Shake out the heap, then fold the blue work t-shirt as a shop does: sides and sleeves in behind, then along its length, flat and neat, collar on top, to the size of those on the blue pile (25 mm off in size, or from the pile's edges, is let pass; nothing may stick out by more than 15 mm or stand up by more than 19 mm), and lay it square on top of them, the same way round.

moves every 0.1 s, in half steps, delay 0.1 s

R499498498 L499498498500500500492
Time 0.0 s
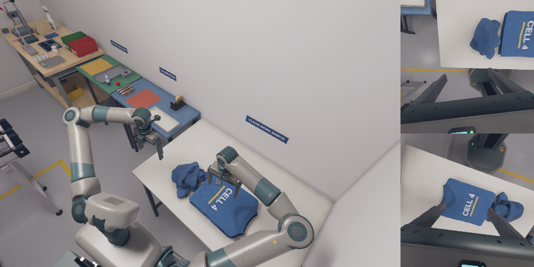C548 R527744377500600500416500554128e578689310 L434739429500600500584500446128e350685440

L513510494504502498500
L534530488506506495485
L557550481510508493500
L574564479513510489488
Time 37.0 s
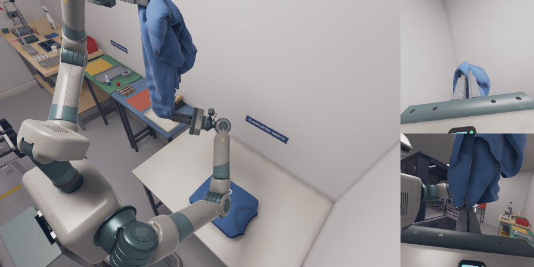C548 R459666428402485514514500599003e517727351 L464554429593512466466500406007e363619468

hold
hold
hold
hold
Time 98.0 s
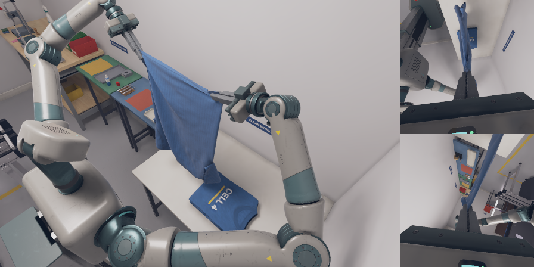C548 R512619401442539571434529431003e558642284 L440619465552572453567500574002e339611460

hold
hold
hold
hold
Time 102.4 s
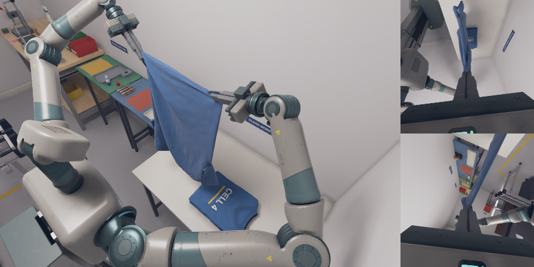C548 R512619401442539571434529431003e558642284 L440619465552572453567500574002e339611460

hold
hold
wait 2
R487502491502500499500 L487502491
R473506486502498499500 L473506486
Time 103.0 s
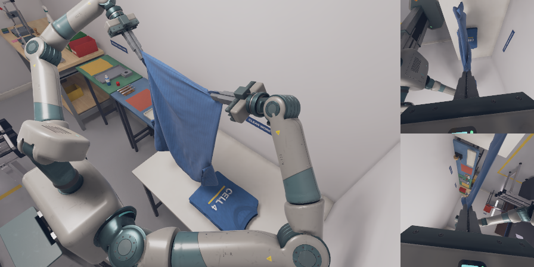C548 R511619401442539571434529431003e558642284 L440619465552572453567500574002e339611460

R455510477503496496500 L456510479503498501500
R443512470505496496500 L442512473e445516491
R436516465504496494500 L433516468501496502500e437520489
R433516464505496493500 L431516467
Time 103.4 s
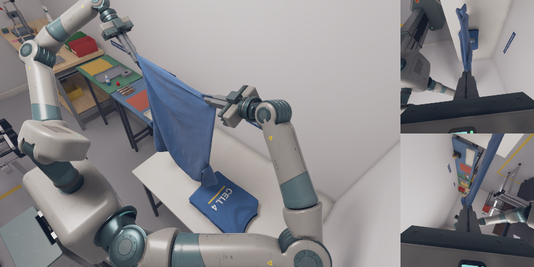C548 R504621397441538571436531430003e558643281 L433621461552572455566499575002e332613459

R434518465504494494500 L432518466501496502500
R434518465505494496500 L433518468
R435518467505494496500 L435518467501498502500
R434518465506494495500 L433518468501498502500
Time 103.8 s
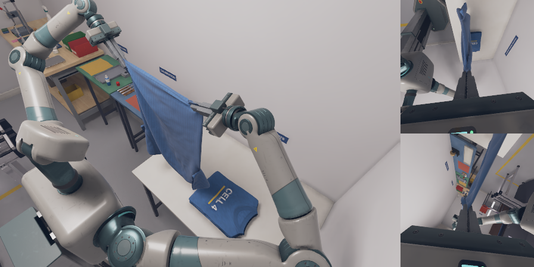C548 R493624392441539571439535429003e558643277 L421624456553573456564499577002e320618457

R433516464505494493500 L432518466501496502500
R433516464505494493500 L432518466e446536484
R433516464504494494500 L432516466501498502500e451538486
R433518464505494496500 L432518466501498502500e458546492
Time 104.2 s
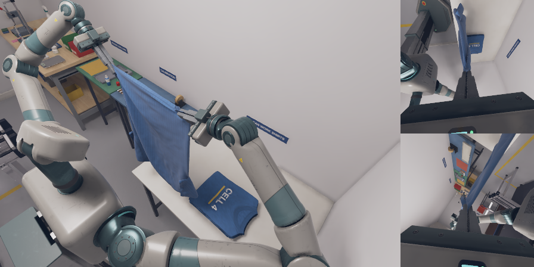C548 R482627386440539570443540429003e557643274 L410628451553573458563499578002e310626455

R434518465505494496500 L433518468501496502500e462552494
R434520465505494496500 L435518467501496502500e464556495
R436518465504494494500 L435518467501496502500e465554493
R436518465504496494500 L436518469e469548491
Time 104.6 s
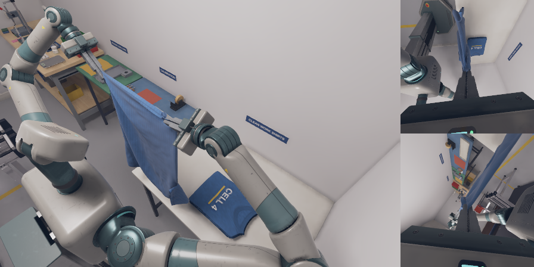C548 R470631381439539569446544428003e556641272 L399631445554574460561499579002e302635453

R445514469504496494500 L444514472501498502500e473540491
R456510475505496496500 L455510477
R474506484 L474506484
hold
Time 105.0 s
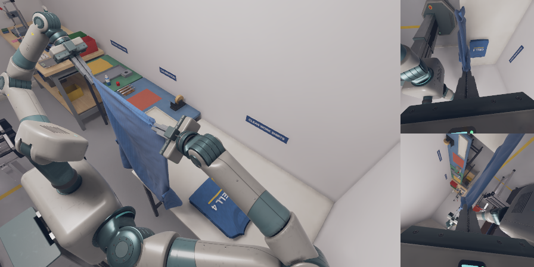C548 R461633376439539569449547428003e556639271 L390634441554575461560499580002e296643451

hold
hold
hold
hold
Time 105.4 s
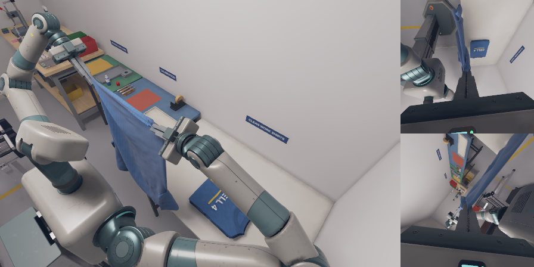C548 R461634376438539568449547428003e556638271 L389635441553575461560500580002e296644451

hold
hold
R502498495 L500496496
hold
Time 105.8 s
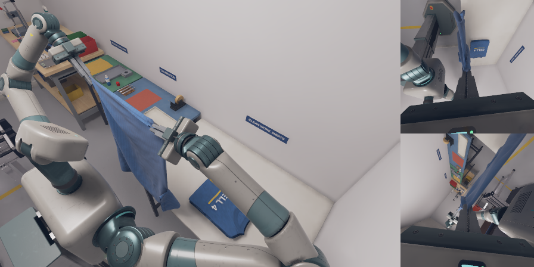C548 R461634376438539568449547428003e556638271 L389634441553575461560499580002e295644451

L502496495
hold
L500498496
hold
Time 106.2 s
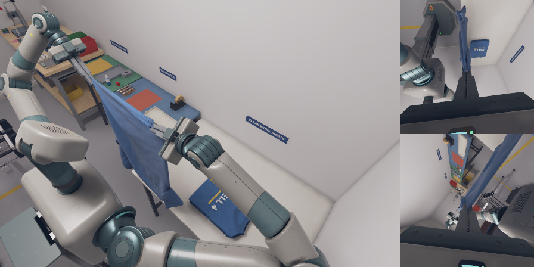C548 R461634376438539568449547428003e556639271 L389634440553575461560499580002e296643451

hold
hold
R500504496 L498502496
R500514496e498512496 L498512496e502512499
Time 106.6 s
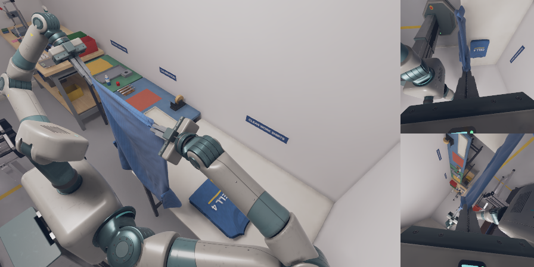C548 R461634376438539569449547428003e556639271 L389634441553575461560499580002e296643451

R498528496e499528498 L498526496e503526501
R498542496e499544498 L500542496e503542501
R498556496e500556500 L501554497e501554502
R501564497e502562499 L501564497e498562501
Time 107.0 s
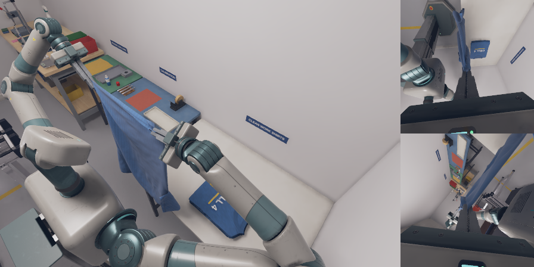C548 R461639375438539569449547428003e555642270 L389640440553575461560500580002e296648451

R500562496e502560499 L499560498e498558501
R500552496e500554500 L498552496e500550500
R497550495e501552502 L498550496e501550502
R498548496e501550502 L497548495e503548501
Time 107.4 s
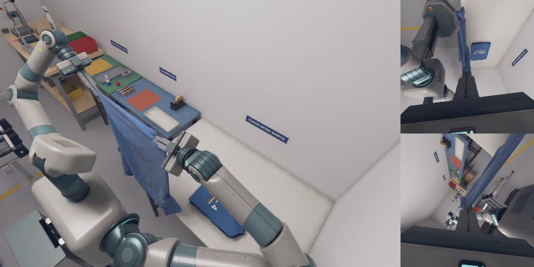C548 R461650376438539569449547428003e556652270 L390650441553575461560500580002e295658450

R498548496e501552502 L498548496e503548501
R501550497e501554502 L498550496e503550501
R500550496e501554502 L499548498e503550501
R500550496e501552502 L500548496e503548501
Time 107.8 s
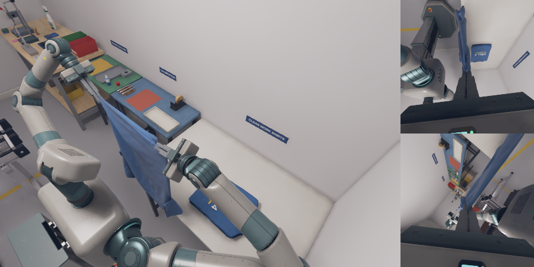C548 R461659376438539568449547428003e555661270 L389659440553575461560500580002e295667450

R500546496e500550500 L500546496e503546501
R500548496e501552502 L500548496e503548501
R500544496e501550502 L498544496e503546501
R498536496e500544504 L499534498e505540502
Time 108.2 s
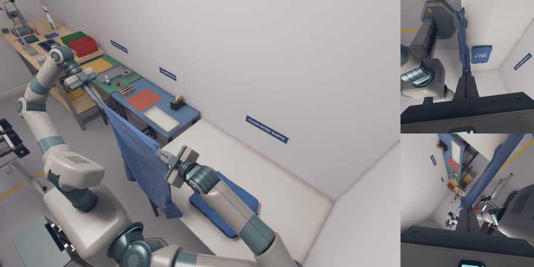C548 R461667375438539569449547428003e555670270 L389668440553575461560499580002e295675450

R499522498 L499520498
hold
hold
hold
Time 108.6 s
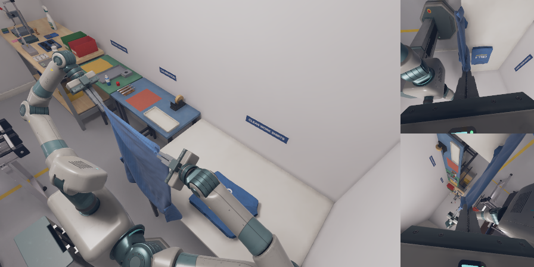C548 R461671376438539568449547428003e555675270 L389672441553575461560500580002e296681451

hold
hold
hold
hold
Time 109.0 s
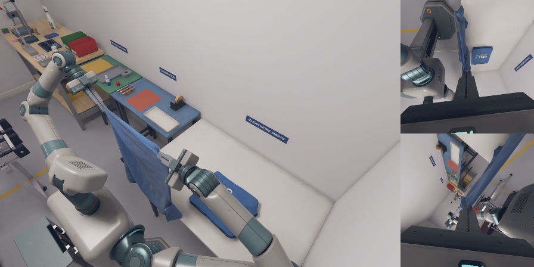C548 R461671376438539568449547428003e555675270 L389672441553575461560499580002e296681451

R500498496
hold
hold
hold
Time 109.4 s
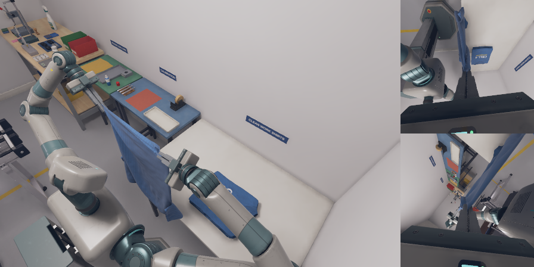C548 R461671375438539568449547428003e555675270 L389672441553575461560499580002e296681451

hold
hold
hold
hold
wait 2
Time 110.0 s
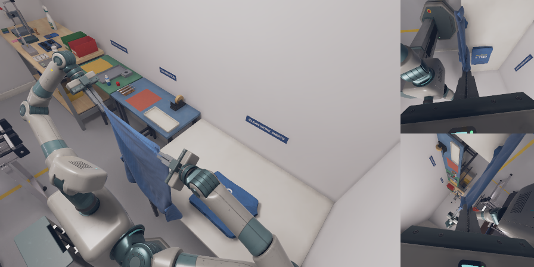C548 R461671375438539569449547428003e555675270 L389672441553575461560499580002e296681451

hold
hold
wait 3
R497496495499496498500 L494494492
R496492491499492498500 L488490486
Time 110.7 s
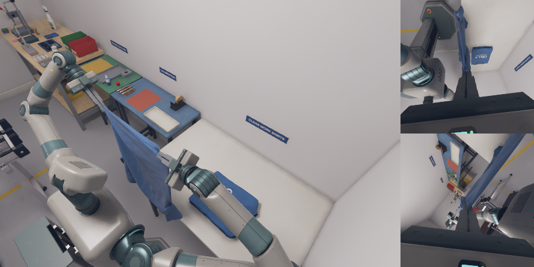C548 R461671375438539568449547428003e555675270 L389672441553575461560499580002e296681451

R492490488498488496500 L482486477
R488490484496486495500 L478486473
R484490481495484494500 L476488469
R482492477495482494500 L474490470501500502500
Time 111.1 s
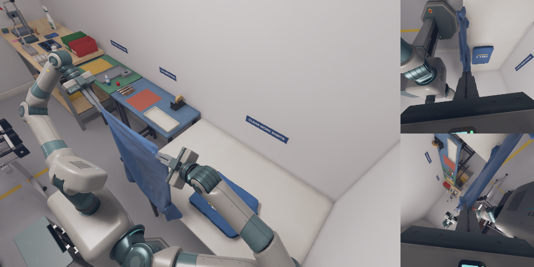C548 R460670374435541563455547424003e556675273 L387670437553575461560499580002e295681450

R479496475495482494500 L474494470
R478498473496482495500 L474496470e498514501
R476498469496482495500 L473502468498500501500
R475500468497482495500 L473508468
